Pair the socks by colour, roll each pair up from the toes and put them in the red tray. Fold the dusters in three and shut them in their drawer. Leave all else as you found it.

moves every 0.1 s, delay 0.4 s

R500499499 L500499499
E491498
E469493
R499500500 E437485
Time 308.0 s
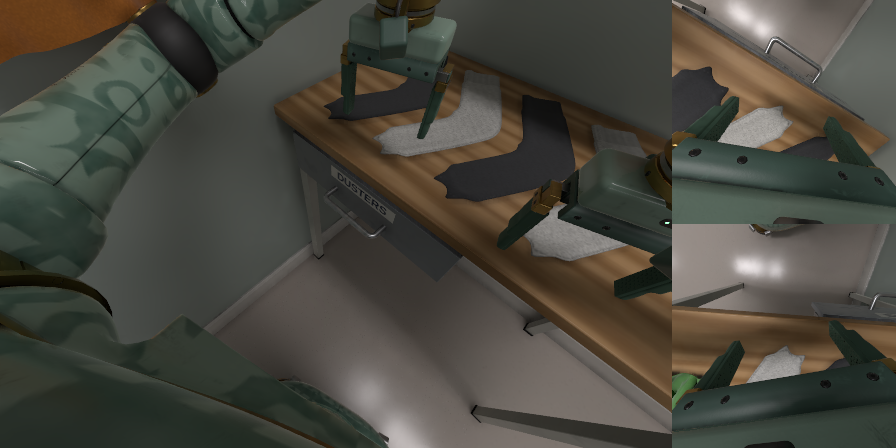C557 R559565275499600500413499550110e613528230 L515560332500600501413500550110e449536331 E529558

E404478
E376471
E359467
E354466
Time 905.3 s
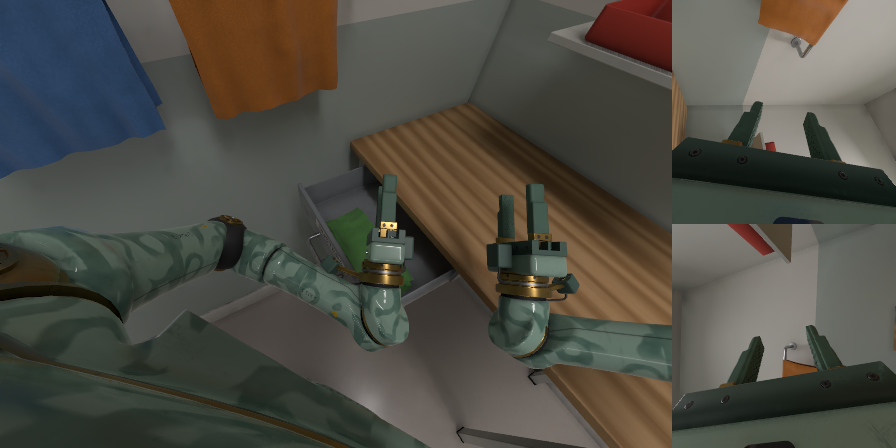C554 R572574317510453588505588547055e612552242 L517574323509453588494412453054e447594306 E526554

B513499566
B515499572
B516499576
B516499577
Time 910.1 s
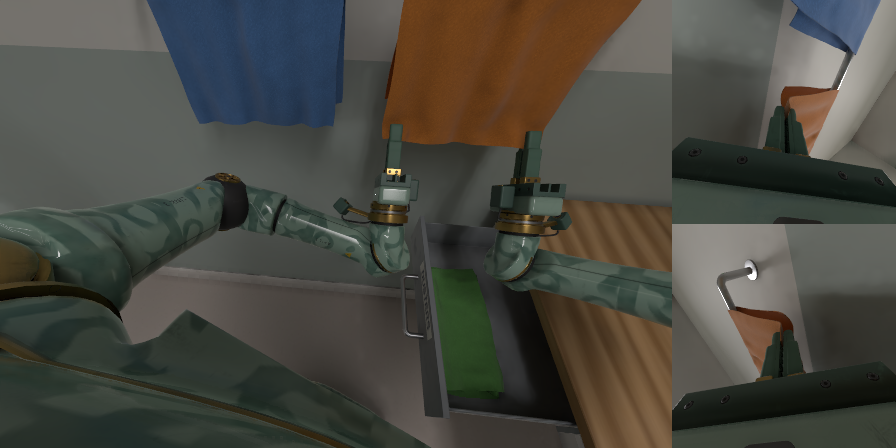C554 R579561337508433574507574567002e606554249 L522562344507433574493426433002e449580317 E526554

hold
hold
hold
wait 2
R500500500499503500505 L500498499498506502505
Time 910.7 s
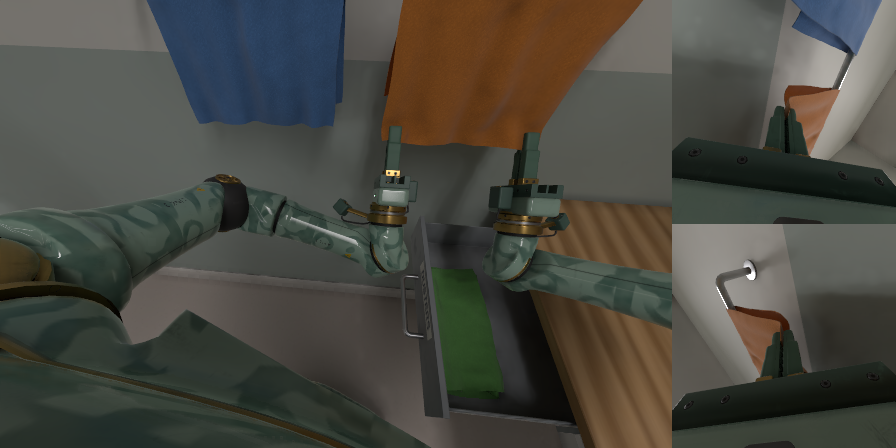C554 R579562337508433574507574567002e605555249 L522563344507433574493426433002e449581317 E526554

R500500499498505501500 L500496498497511504500
R499499498496506502500 L499495498497512504500
R499497498495505502500 L499496498496510504500
R500496499495505503500 L499496498495510504500
R500495498494505503500 L499496497494510504500e485482511
R500495498492505503500e505489499 L499496497493510505500
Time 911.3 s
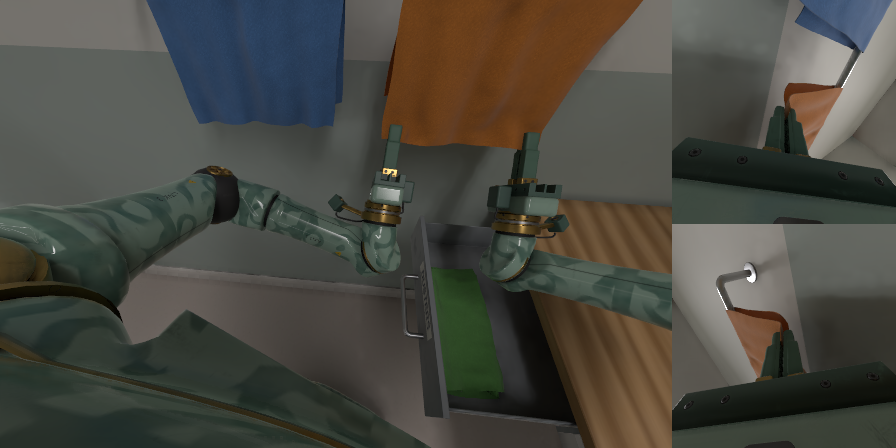C554 R579562337513436575510576564002e606555249 L522562344519436574488423437003e444577320 E526554

R500495498491504503500 L500495496492510505500
R500494497490504503500 L499493497490510505500
R500494497489505503500 L499493497490511505500
R500492497488505503500 L499493496489511506500
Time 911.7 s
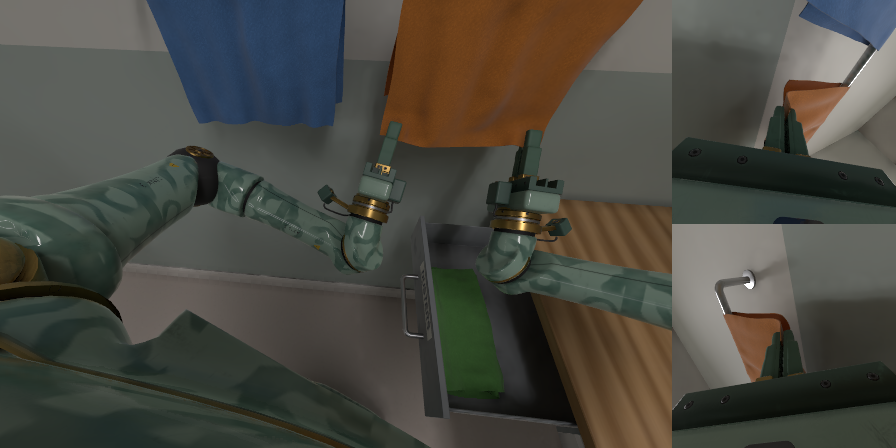C554 R579560336522444580510583555002e607552248 L521560343534444576485417446003e438569324 E526554

R500492497487505503500 L499492496488511507500
R500491497487505504500 L499491496488511507500
R501491497487505504500e503486498 L499491496488511507500e480469503
R501491497487505503500e502485499 L499492496488510507500e481469502
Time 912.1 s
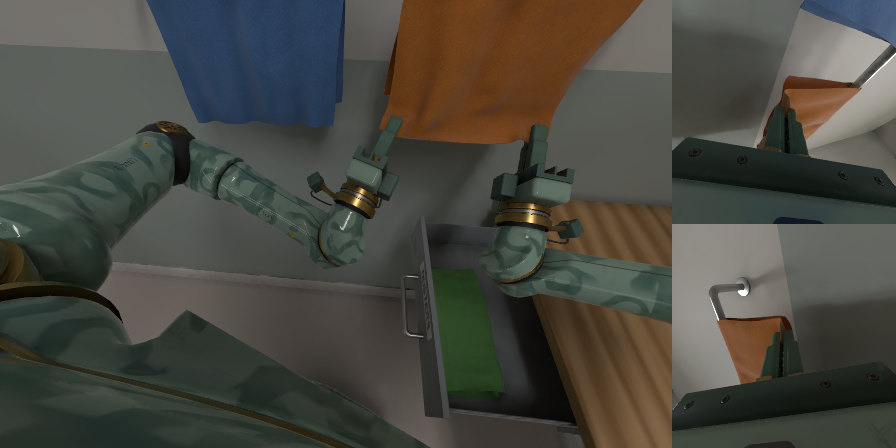C554 R579558335529458586509591541002e610547246 L521558341550459576485409461003e430561327 E526554

R500491497487505503500e502485499 L499491497488508507500e482471500
R500491497487503503500 L499491497488504506500e487477501
R501491497486501503500 L499490497488501506500
R501491497486500503500 L500491497488499506500
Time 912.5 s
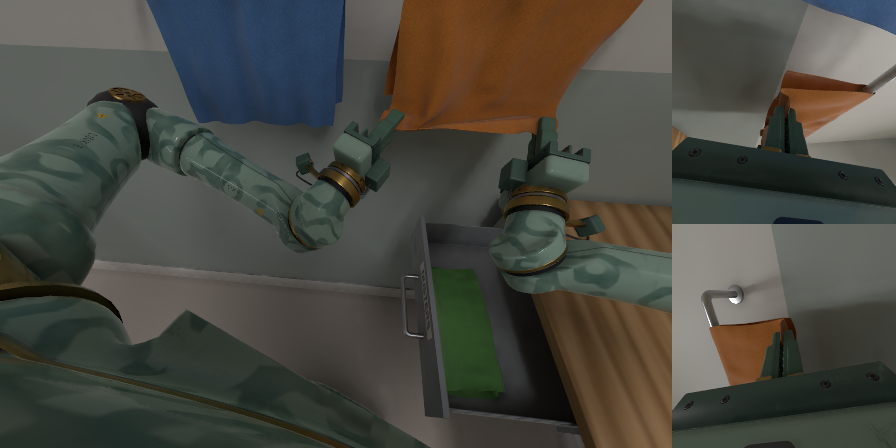C554 R579554334537477590506597522002e612541245 L521554340565478573490403480003e422549329 E526554

R501490498487499504500 L500490497487498507500
R500491498486499504500 L499490497487498507500
R501490497486499503500 L499490497488498506500
R500490497486500503500e500475495 L499490498488498506500
